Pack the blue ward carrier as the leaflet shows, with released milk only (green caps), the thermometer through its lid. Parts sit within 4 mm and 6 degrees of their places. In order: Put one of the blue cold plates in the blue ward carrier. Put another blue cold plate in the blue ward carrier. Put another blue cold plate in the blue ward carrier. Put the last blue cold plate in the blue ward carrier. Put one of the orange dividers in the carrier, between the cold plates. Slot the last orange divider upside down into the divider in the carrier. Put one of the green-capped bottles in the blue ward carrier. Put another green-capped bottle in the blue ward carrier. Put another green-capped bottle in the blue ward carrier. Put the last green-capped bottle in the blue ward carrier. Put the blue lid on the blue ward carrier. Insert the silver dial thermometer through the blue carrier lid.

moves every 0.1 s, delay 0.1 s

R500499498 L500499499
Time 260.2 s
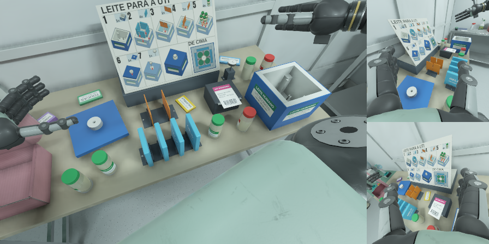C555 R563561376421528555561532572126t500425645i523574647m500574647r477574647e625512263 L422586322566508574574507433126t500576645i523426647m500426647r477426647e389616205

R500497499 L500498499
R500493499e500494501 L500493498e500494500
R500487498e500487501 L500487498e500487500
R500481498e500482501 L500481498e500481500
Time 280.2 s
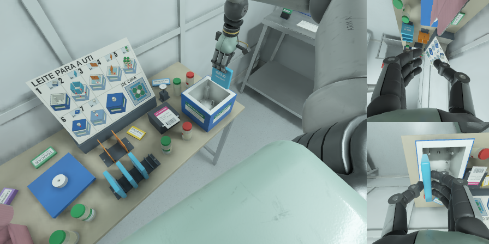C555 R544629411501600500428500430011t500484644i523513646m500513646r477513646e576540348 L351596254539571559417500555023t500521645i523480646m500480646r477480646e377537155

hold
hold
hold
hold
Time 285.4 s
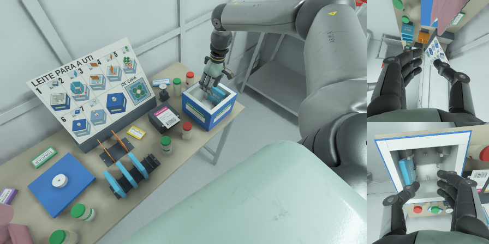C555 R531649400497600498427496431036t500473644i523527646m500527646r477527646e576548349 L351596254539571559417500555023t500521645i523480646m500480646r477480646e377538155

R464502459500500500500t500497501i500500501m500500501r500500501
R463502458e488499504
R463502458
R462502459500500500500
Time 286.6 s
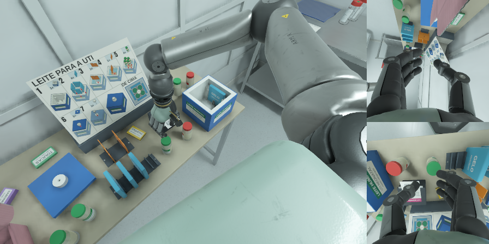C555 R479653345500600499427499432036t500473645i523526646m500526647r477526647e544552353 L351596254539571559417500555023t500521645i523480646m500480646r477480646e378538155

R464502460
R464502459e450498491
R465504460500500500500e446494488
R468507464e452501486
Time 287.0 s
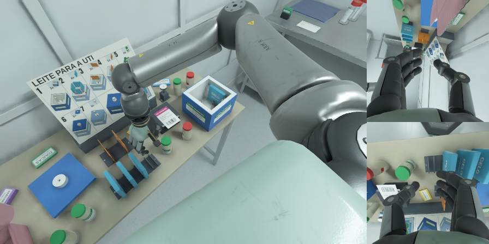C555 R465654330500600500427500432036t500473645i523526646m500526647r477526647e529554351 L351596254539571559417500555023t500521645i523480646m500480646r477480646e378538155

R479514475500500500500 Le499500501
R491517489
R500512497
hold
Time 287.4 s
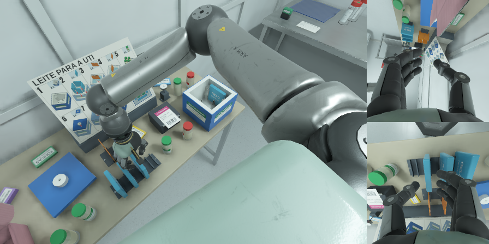C555 R455659319501600500427501432036t500473645i523526646m500526647r477526647e515555347 L352596254539571559417500555023t500521645i523480646m500480646r477480646e379537156

hold
hold
R498507500
R496515502
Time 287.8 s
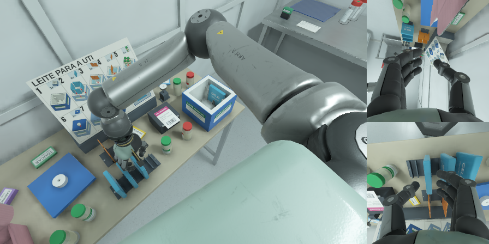C555 R455661319500600500427500432036t500473645i523526646m500526647r477526647e514557346 L351596254539571559417500555023t500521645i523480646m500480646r477480646e378537155

R498518502
R500517501499499501500t500502500i500499500m500497499r500497499
R502511499t500505500i500496500m500494499r500494499
R502503500m500494500r500494500
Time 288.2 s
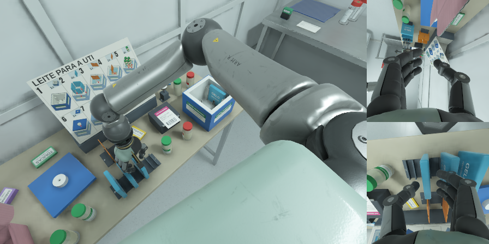C555 R454669320500600499427499431034t500473645i523526646m500525647r477525647e514562345 L352596254539571559417500555023t500521645i523480646m500480646r477480646e378537155

Rt500505500i500496500m500495500r500495500
Rt500505500i500496500m500495500r500495500
Rt500505500i500496500m500495500r500495500
Rt500505500i500496500m500495500r500495500
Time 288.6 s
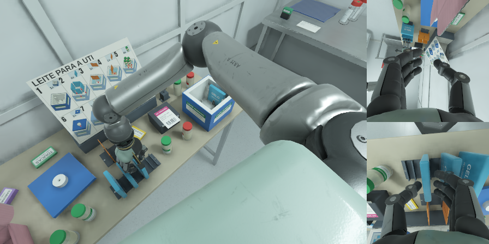C555 R453669320500600499427499431023t500478645i523521646m500519647r477519647e513562345 L351596254539571559417500555023t500521645i523480646m500480646r477480646e378537155

Rt500505500i500496500m500495500r500495500
Rt500505500i500496500m500495500r500495500
Rt500499500i500496500m500499500r500495500
Rt500499500i500496501r500501500
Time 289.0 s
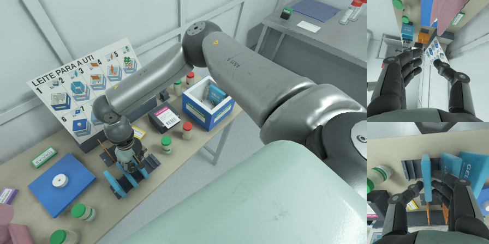C555 R453669320500600499427499431014t500483645i523516646m500514647r477514647e514562345 L351596254539571559417500555023t500521645i523480646m500480646r477480646e378537155

Ri500496500r500501499
Ri500495500
Rt500507498i500498499m500497499r500496499
Rt500517493i500494497m500492497r500490497
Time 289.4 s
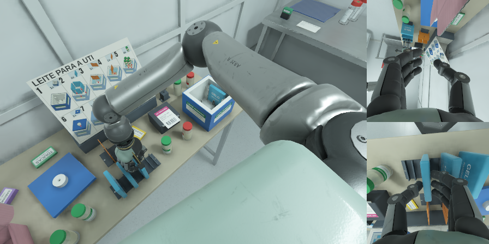C555 R453669320500600499427499431016t500481645i523513647m500514647r477514646e514562345 L351596254539571559417500555023t500521645i523480646m500480646r477480646e378537155

Rt500525488i500490495m500487495r500486495
R502497499t500526486i500487494m500486494r500486494
R502487500t500525487
R501475501r500486495
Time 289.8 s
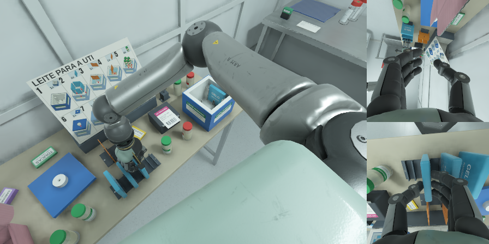C555 R454669320500600499427499431011t500484644i523513646m500513646r477513646e514562345 L351596254539571559417500555023t500521645i523480646m500480646r477480646e378537155

R502460502t500524488
R504448504500498500500e507466504 Le498502502
R509445511500494500500e510452503
R515449519500491500500e517453503
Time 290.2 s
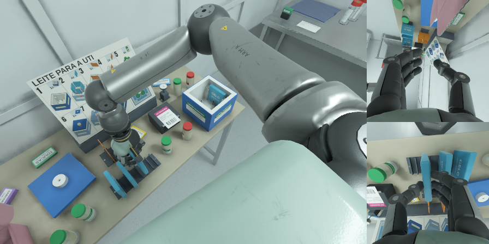C555 R454653321499600499428499430011t500484644i523513646m500513646r477513647e517552347 L352596254539571559417500555023t500521645i523480646m500480646r477480646e378537155

R522458528500487500500e528465505
R527467535500483500500e534475506
R531478541500481500500r500485494e536482505
R533486544500479500500e535487504
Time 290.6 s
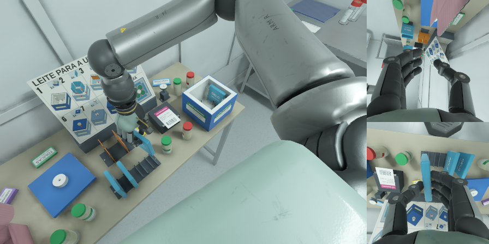C555 R463635332499600500443499418011t500484644i523513646m500513646r477513647e529535350 L352596254539571559417500555023t500521645i523480646m500480646r477480646e378537155

R534491545500478500500e532491502
R533493545500478500500e531492501
R533494544500478500500
R534494545500478500500
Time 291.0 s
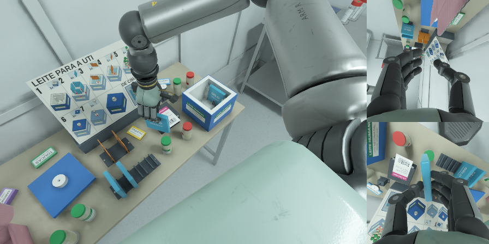C555 R478630354500600499476499403011t500484644i523513646m500513646r477512647e548530351 L351596254539571559417500555023t500521645i523480646m500480646r477480646e378537155

R535494545501478500500
R535494546501478500500
R534494545500478500500
R533494544500478500500
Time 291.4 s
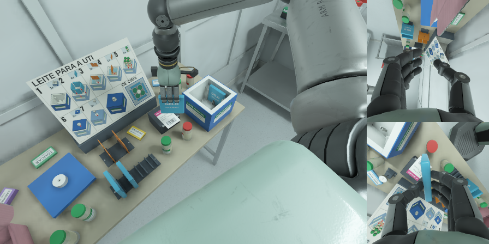C555 R491628371500600500504500400011t500484644i523513646m500513646r477512647e556529350 L351596254539571559417500555023t500521645i523480646m500480646r477480646e378537155

R534494545501478500500
R534494546501477500500
R534494545501477500500
R534494545501478500500
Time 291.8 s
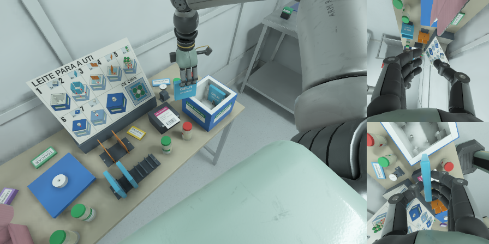C555 R505626391500600499536499407011t500484644i523513646m500513646r477512647e561528349 L351596254539571559417500555023t500521645i523480646m500480646r477480646e378537155

R534496545500478500500r500484493e491509503
R530500540500480500500e486514505
R521509527501486500500e489517505
R511515513501492500500e494518504
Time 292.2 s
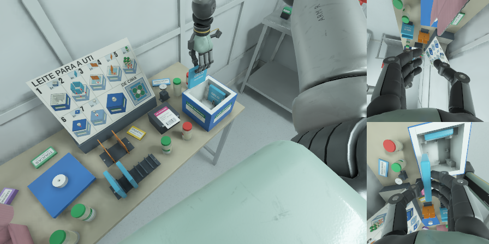C555 R520625412500600499565499424011t500484644i523513646m500513646r477512647e557533351 L351596254539571559417500555023t500521645i523480646m500480646r477480646e377537155

R505512503
hold
hold
hold
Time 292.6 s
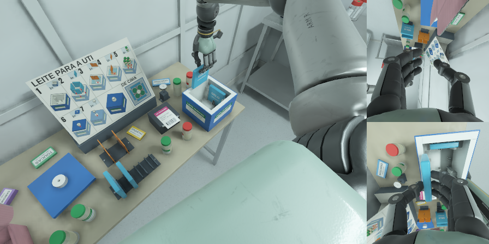C555 R521630414500600500569500427011t500484644i523513646m500513646r477512647e556536351 L351596253539571559417500555023t500521645i523480646m500480646r477480646e378537155

R503507498499500499500
R505515498498499498500
R504520499
R501522500
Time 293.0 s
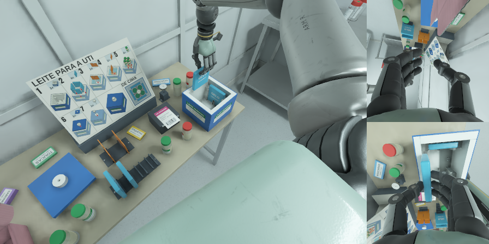C555 R522633414502600498569497428011t500484644i523513646m500513646r477512647e555538352 L351596254539571559417500555023t500521645i523480646m500480646r477480646e378537155

R501524500
R500526500e491524502
R501526499e489524502
R501527499500500499500t500523489i500488495r500484492e487524501 Le498502502
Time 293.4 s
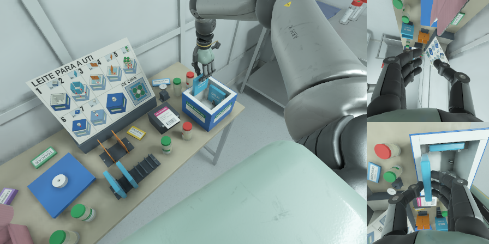C555 R522643414502600498569497428011t500484644i523513646m500513646r477512646e552545353 L351596254539571559417500555023t500521645i523480646m500480646r477480646e378537155

R501524500e487522501
R502520498499500499500e488520500 Le497508503
R500508499
R501502498500500500500
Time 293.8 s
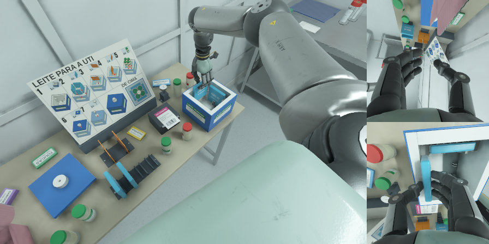C555 R522655414503600497569495428011t500484644i523513646m500513646r477512646e548554353 L351596254539571559417500555023t500521645i523480646m500480646r477480646e378537155

hold
hold
hold
R501499499
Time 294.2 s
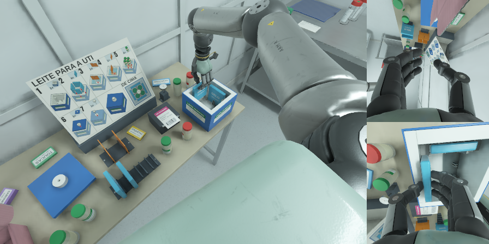C555 R522655414504600497569495428011t500484644i523513646m500513646r477512646e548554353 L351596254539571559417500555023t500521645i523480646m500480646r477480646e378537155

R500499500
R500499500
R499499501t500519492i500490496m500489496r500486494
R498499501t500515494i500492497m500490496r500488495
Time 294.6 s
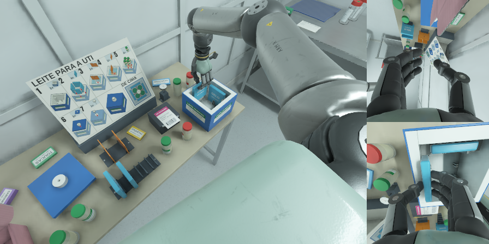C555 R522655414504600497569495428011t500484644i523513646m500513646r477512646e547555353 L351596254539571559417500555023t500521645i523480646m500480646r477480646e378537155

R498499502t500508497i500496498m500495498r500493497
R497499502t500501500i500499500m500499500r500499500
R497499503t500500499i500499500m500500499r500500499
R497499503t500499500i500500499m500500499r500500499
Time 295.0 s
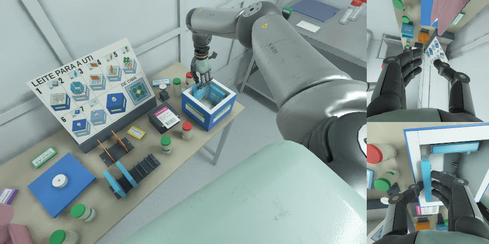C555 R521655415504600497569495428013t500483645i523514646m500514647r477514646e544555353 L351596254539571559417500555023t500521645i523480646m500480646r477480646e377537155

R497500502t500500499i500498499m500498499r500498499
R497500502i500498499m500498500r500498500
R498499502t500496500i500501500m500501500r500501500
R498499502t500492500i500506499m500507499r500507499
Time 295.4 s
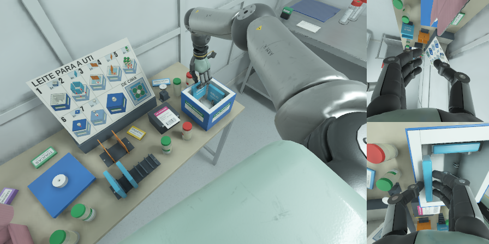C555 R520655416504600497569495428016t500483644i523517647m500516647r477516647e542557353 L351596254539571559417500555023t500521645i523480646m500480646r477480646e377537155

R497499502t500496500i500503499m500504499r500504499
R498499501t500494500i500505499m500506499r500507499
R499499501i500503500m500503500r500503500
R500499500t500494500i500505500m500505500r500505500
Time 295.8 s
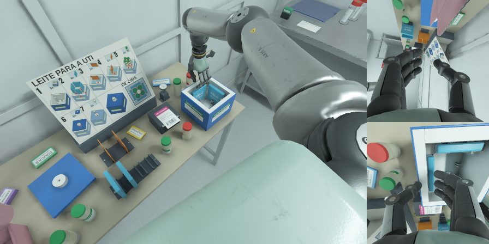C555 R519655418504600497569495428026t500477644i523521646m500522646r477521646e539557352 L351596254539571559417500555023t500521645i523480646m500480646r477480646e378537155

R500502499t500492501i500507501m500507501r500507501
R502509498
R502514498t500496500i500504500m500504500
R502516499t500498500
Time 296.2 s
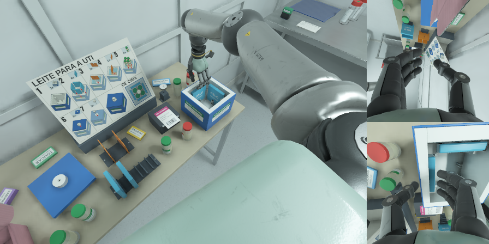C555 R518657418504600497569495428041t500470645i523528647m500528647r477528647e537560352 L351596254539571559417500555023t500521645i523480646m500480646r477480646e378537155

R502515499
R501514498
R502510497t500498500i500502500m500502500r500502500
R503504497
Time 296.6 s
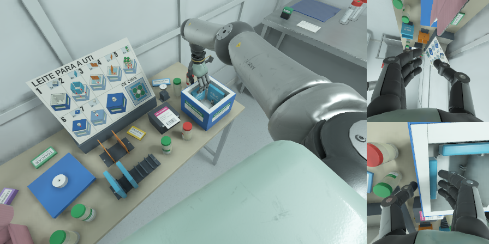C555 R518664418504600497569495428044t500469645i523530646m500530646r477530647e533566350 L351596254539571559417500555023t500521645i523480646m500480646r477480646e378537155

R504494497i500502500
R503483497
R501471497t500504500i500497500m500497500r500496500
R500461495500501500500t500505500i500495500m500495500r500495500
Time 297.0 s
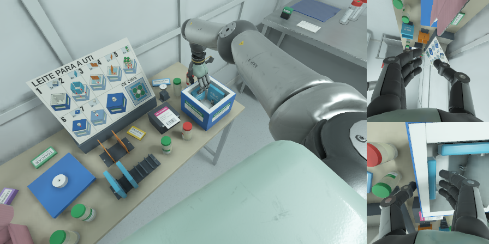C555 R519662418504600497569495428047t500467645i523532646m500531646r477531647e536563351 L351596254539571559417500555023t500521645i523480646m500480646r477480646e378537155

R493466484500506500500
R482482468500513500500i500499500m500499500
R474494457500517500500t500510498i500496499m500496499r500495499
R471499454500518500500t500501500i500499500m500499500r500499500
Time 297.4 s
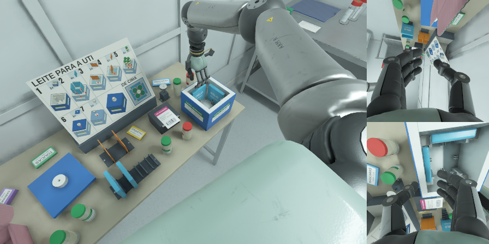C555 R514650411503600497562496422038t500471645i523527646m500527646r477527647e548552353 L351596254539571559417500555023t500521645i523480646m500480646r477480646e378537155

R470501454500519500500e509498500
R471502455500519500500e502496500
R471502455500519500500e498500501
R470502454500519500500e493500501
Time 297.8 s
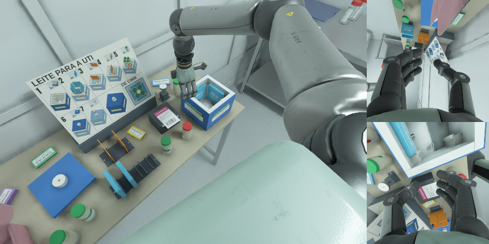C555 R501650392503600498538497408035t500473645i523526646m500526646r477525647e554550353 L351596254539571559417500555023t500521645i523480646m500480646r477480646e377537155

R471503453500519500500e489499501
R471501454500519500500e486502501
R471502454500520500500e483506500
R471502455501519500500e478501500
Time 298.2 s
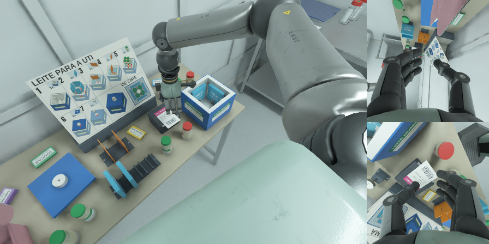C555 R488651373502600498511498401036t500473645i523526646m500526646r477525647e551550353 L351595254539571559417500555023t500521645i523480646m500480646r477480646e378537155

R471502456501519501500e475498499 Le498503503
R471502455500519500500e472502499
R471501454500519500500e470507497 Le499499501
R471502454500519500500e469509495
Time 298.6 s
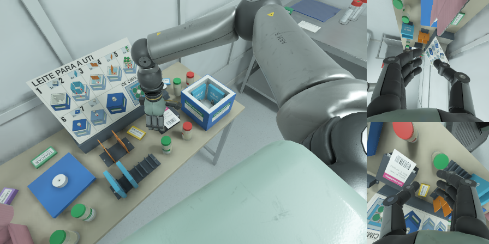C555 R473652351501600498479499402036t500473645i523526646m500526646r477525647e538551353 L351595254539571559417500555023t500521645i523480646m500480646r477480646e378537155

R471502455501519500500e465504493 Le498500502
R471502455501519500500e461500491 Le498503501
R471501454501519500500e461502488
R471501455500519500500e459502486 Le498502502
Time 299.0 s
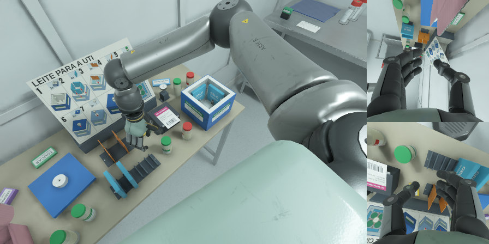C555 R461653334501600499456500410036t500473645i523526646m500526646r477525647e526552350 L351596254539571559417500555023t500521645i523480646m500480646r477480646e378537155

R472504456500519501500e457500484
R473507458501519500500
R479509466501515500500
R489516480500508501500
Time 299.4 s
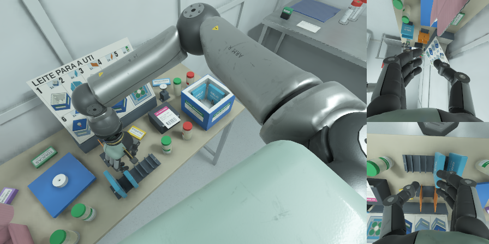C555 R448655315501600500432501426036t500473645i523526646m500526646r477525647e508553343 L351596254539571559417500555023t500521645i523480646m500480646r477480646e378537155

R497515493500503501500
R502508499
hold
hold
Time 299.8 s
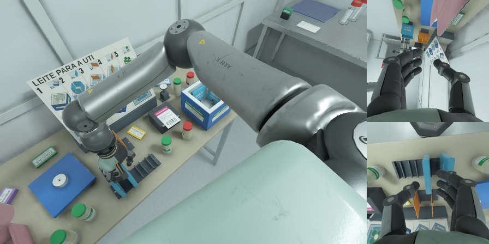C555 R445661310501600500427501432036t500473645i523526646m500526646r477525647e504559340 L352596254539571559417500555023t500521645i523480646m500480646r477480646e378537155

hold
R498507500500499501500
R497515501
R499519501500499501500
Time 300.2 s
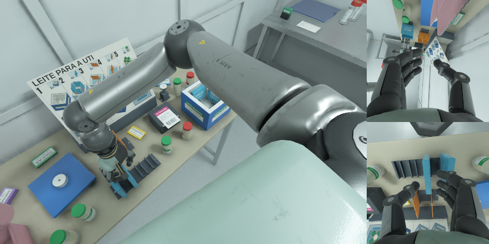C555 R444663310500600500427500431036t500473645i523526646m500526646r477525647e503561340 L351596254539571559417500555023t500521645i523480646m500480646r477480646e378537155

R500517501
R501511500
hold
hold
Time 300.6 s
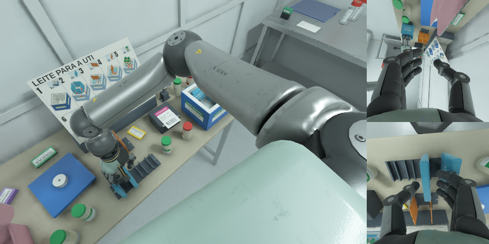C555 R443669310499600500428499431036t500473645i523526646m500526646r477525647e503564339 L352596254539571559417500555023t500521645i523480646m500480646r477480646e378537155

Rt500501500i500499500m500499500r500498500
Rt500505500i500496500m500496500r500495500
Rr500495500
Ri500496500m500496500r500495500
Rt500505500i500496500m500496500r500495500
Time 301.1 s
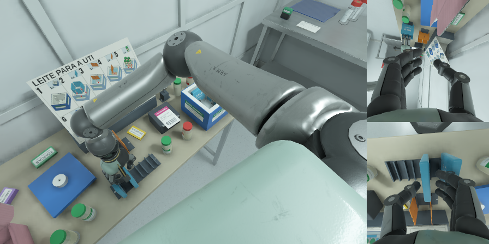C555 R443669310499600500428499431030t500476645i523524646m500524646r477522647e503564339 L352596254539571559417500555023t500521645i523480646m500480646r477480646e378537155

Ri500496500m500496500r500495500
Rt500504500i500496500m500496500r500495500
Rt500504500i500496500m500496500r500495500
Rt500504500i500496500m500496500r500495500
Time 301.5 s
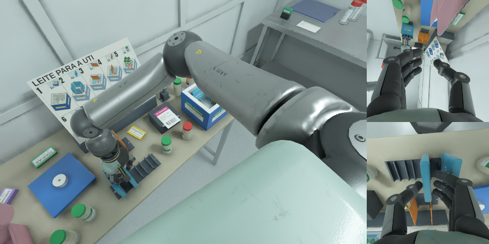C555 R443669310499600500428499431021t500480645i523519646m500519646r477516647e503564339 L352596254539571559417500555023t500521645i523480646m500480646r477480646e378537155

Rt500504500i500496500m500496500r500495500
Rt500499500i500496500m500496500r500499499
Ri500496500m500496500r500500499
Ri500501500m500495500
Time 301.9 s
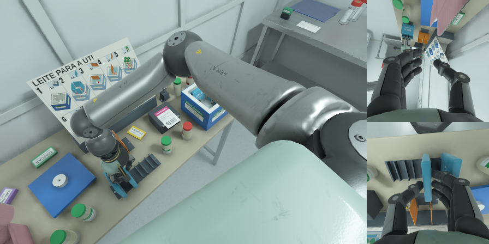C555 R443669310499600500428499431015t500482645i523515646m500515646r477513647e503564339 L352596254539571559417500555023t500521645i523480646m500480646r477480646e378537155

Rm500495500
Rt500506498i500498499m500499499r500498499
Rt500516494i500492498m500495498r500493498
Rt500525489i500487496m500490495r500488496
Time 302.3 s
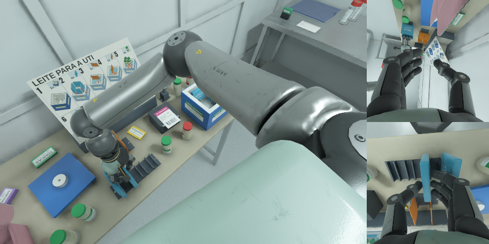C555 R443669310499600500428499431014t500480645i523515646m500512647r477513646e503564339 L352596254539571559417500555023t500521645i523480646m500480646r477480646e378537155

Rt500525488i500487495m500486494r500487495
R502497500i500486495r500486495
R502488500m500486494
R502476500r500486494
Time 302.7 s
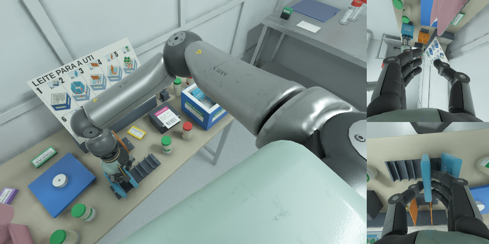C555 R443669310499600500428499431011t500484644i523513646m500513646r477512646e503564339 L352596254539571559417500555023t500521645i523480646m500480646r477480646e378537155

R504461503500502500500e505474506
R508452506500504500500e508467508
R519455514500508500500e518461511 Le498501503
R530463523500512500500e528459513
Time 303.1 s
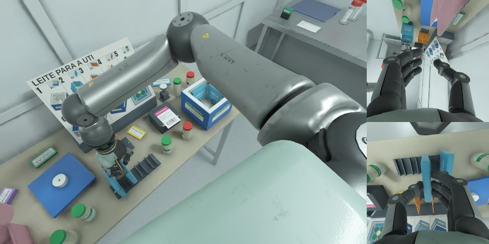C555 R445654311499600500426499433011t500484644i523513646m500512646r477512646e506554342 L352596254539571559417500555023t500521645i523480646m500480646r477480646e378537155

R539475530500516499500e536467514
R542484533499518499500e543482515
R543489534499519500500e548490514
R542490533500519500500
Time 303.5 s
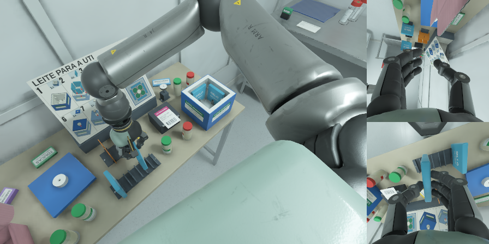C555 R460643323499600500413499451011t500484644i523513646m500512646r477512646e523540349 L352596254539571559417500555023t500521645i523480646m500480646r477480646e378537155

R543490533500519499500
R543489533500519499500
R543490533500519499500
R543489534500518500500e547496499
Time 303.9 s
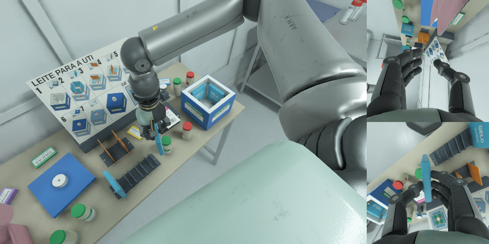C555 R478638338499600500403499478011t500484644i523513646m500512646r477512646e544538352 L351596254539571559417500555023t500521645i523480646m500480646r477480646e378537155

R543489534501518500500e544495496
R542490533501519499500e540496494
R543490533500519499500e537494492
R543489534500519500500e534491490
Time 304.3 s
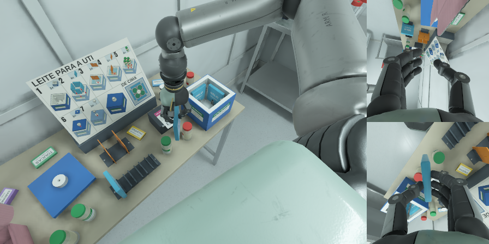C555 R495634352499600500400499506011t500484644i523513646m500512646r477512646e564537351 L351596254539571559417500555023t500521645i523480646m500480646r477480646e377537155

R542490534500519500500e533492489
R543490534500519499500
R543489533500518499500
R542490533501518500500
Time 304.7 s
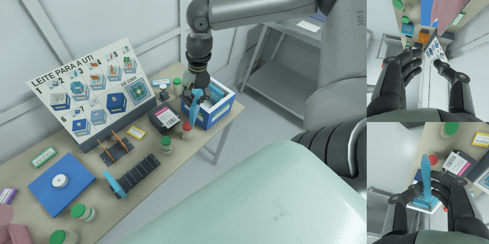C555 R514630368500600500406500534011t500484644i523513646m500512646r477512646e580534346 L351596254539571559417500555023t500521645i523480646m500480646r477480646e377537155

R542490533501519500500
R542490533500519499500e514500493
R542492533500518499500e509498495
R539496531501517499500
